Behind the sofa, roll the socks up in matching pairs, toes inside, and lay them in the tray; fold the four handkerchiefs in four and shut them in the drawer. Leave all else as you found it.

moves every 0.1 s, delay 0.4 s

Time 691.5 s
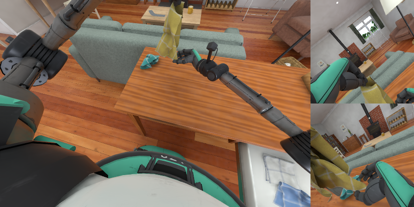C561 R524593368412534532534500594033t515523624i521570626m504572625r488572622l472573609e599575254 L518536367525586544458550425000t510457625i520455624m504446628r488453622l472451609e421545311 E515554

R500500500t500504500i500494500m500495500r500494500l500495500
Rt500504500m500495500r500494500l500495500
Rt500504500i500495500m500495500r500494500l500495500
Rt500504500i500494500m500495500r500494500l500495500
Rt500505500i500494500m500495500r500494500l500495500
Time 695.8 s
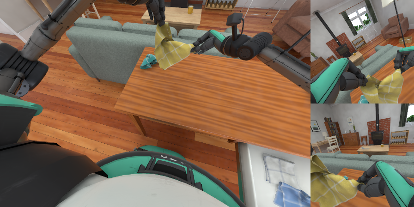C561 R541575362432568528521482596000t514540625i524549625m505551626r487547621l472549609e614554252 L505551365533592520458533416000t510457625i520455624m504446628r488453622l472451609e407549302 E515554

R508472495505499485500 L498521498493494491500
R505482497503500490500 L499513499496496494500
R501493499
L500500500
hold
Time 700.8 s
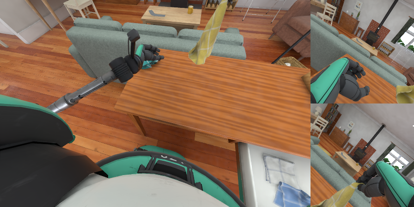C561 R554531356499587549500451587000t513540625i524549625m505551626r487547621l472549609e616531256 L502579356582542538542500409030t515476624i521431626m504431625r488430622l472428609e401578275 E515554

hold
hold
hold
hold
hold
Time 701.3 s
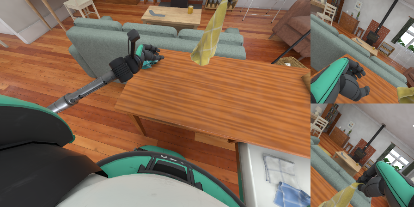C561 R554531356499587549500451587000t513540625i524549625m505551626r487547621l472549609e616531256 L502579356582542538542500409030t515476624i521431626m504431625r488430622l472428609e401578275 E515554

hold
hold
hold
hold
hold
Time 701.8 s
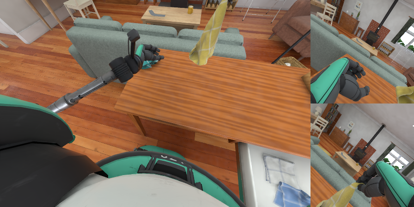C561 R554531356499587549500451587000t513540625i524549625m505551626r487547621l472549609e616531256 L502579356582542538542500409030t515476624i521431626m504431625r488430622l472428609e401578275 E515554

hold
hold
hold
hold
hold
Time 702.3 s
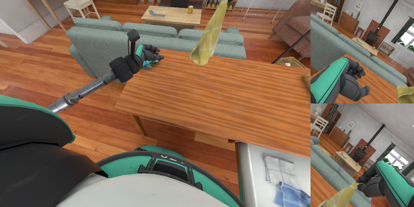C561 R554531356499587549500451587000t513540625i524549625m505551626r487547621l472549609e616531256 L502579356582542538542500409030t515476624i521431626m504431625r488430622l472428609e401578275 E515554

hold
hold
hold
hold
hold
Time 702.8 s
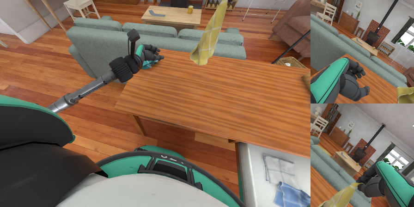C561 R554531356499587549500451587000t513540625i524549625m505551626r487547621l472549609e616531256 L502579356582542538542500409030t515476624i521431626m504431625r488430622l472428609e401578275 E515554

hold
hold
hold
R501501494496500495500
R502504488491501490500
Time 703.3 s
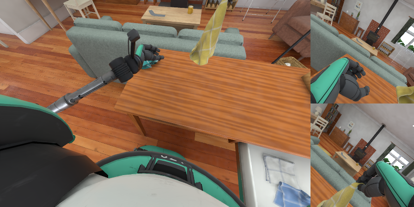C561 R554531356499587549500451587000t513540625i524549625m505551626r487547621l472549609e616531256 L502579356582542538542500409030t515476624i521431626m504431625r488430622l472428609e401578275 E515554

R501505486489501487500e496485505
R501505486489501487500
R502504487489502488500
R501505488488502488500 L500500500
R500506489488501487500
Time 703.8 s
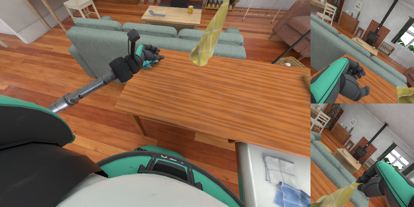C561 R555532354504589546498454589000t513540625i524549625m505551626r487547621l472549609e615529257 L502579356582542538542500409030t515476624i521431626m504431625r488430622l472428609e400578275 E515554

R500505489489501487500
R500506489489501488500
R500505489489501488500
R500506490488502488500
R499506491488502490500
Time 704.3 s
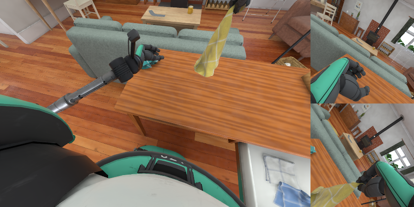C561 R557535346528593525491476597000t513541624i524549625m505551626r487547621l472549609e611522261 L502579356582542538542500409030t515476624i521431626m504431625r488430622l472428609e400578275 E515554

R499506493487503496500
R500505493486505502500
R502504493486506506500e493494505
R502505493485505506500e494491503
R501505493485505506500e494491503
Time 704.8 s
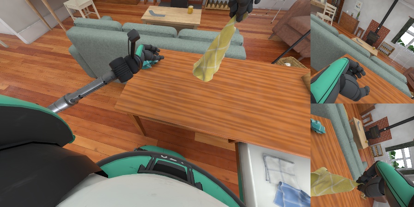C561 R557538340546588507491497600000t513541624i524549625m505551626r487547621l472549609e606518266 L502579356582542538542500409030t515476624i521431626m504431625r488430622l472428609e401578275 E515554

R500505494486506506500e494489502
R501506495486506506500e494489503
R501505495486506506500e493489502 Le501501501
R501507495485506506500e492492503
R501504496486505506500e492493504
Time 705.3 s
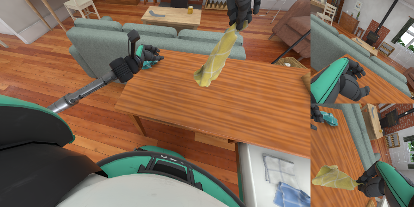C561 R558542335542589480498523597000t513541624i524549625m504551626r487547621l472549609e602515269 L502579356582542538542500409030t515476624i521431626m504431625r488430622l472428609e401578275 E515554

R500506496486505506500e491494505
R500505496487505505500e492493503
R500504497491504503500e494497503
hold
hold
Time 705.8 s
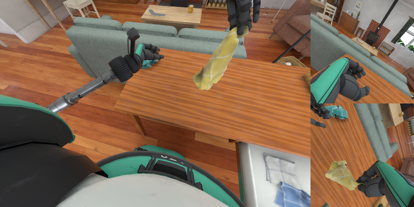C561 R558544331529583453505548588000t513541624i524549625m504552626r487547621l472549609e598510270 L502578356582542538542500409030t515476624i521431626m504431625r488430622l472428609e400577275 E515554

hold
hold
hold
hold
hold
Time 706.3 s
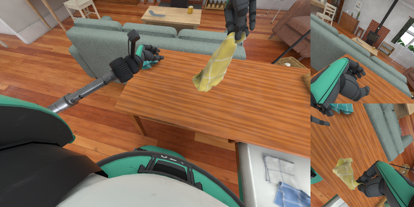C561 R557546330521576439507562579000t513541624i524549625m504552626r487547621l472549609e595509272 L502579356582542538542500409030t515476624i521431626m504431625r488430622l472428609e401578275 E515554

hold
hold
hold
R502496500507500502500
R504491500513500504500
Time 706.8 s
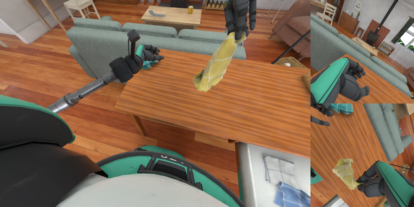C561 R557546330521576439507561579000t513541624i524549625m504552626r487547621l472549609e595509272 L502579356582542538542500409030t515476624i521431626m504431625r488430622l472428609e401578275 E515554

R505489499516499504500
R505490499517499504500
R505490499517500505500
R505490499516500505500
R505491499515500504500
R505491500516500504500
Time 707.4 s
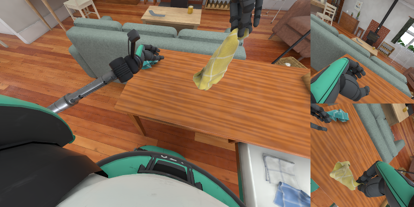C561 R559544330518585451504549587000t513541624i524549625m504552626r487547621l472549609e601508267 L502579356582542538542500409030t515476624i521431626m504431625r488430622l472428609e401578275 E515554

R505491500516500505500
R505491499516500505500e516505477
R505491499516500504500e515504476
R505492499516500504500
R504491499516499505500
